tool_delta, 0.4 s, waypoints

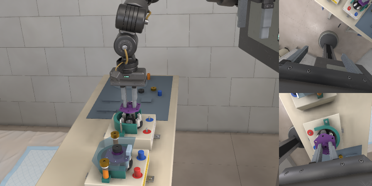R -54 496 995, 0 100 0, -99 0 16, 21. L 283 220 853, 0 100 0, -18 0 98, 110. Base. Camera 623, -2 42 91, 100 4 0

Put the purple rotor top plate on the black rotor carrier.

R500500508500500498479 L500500500 B500500500
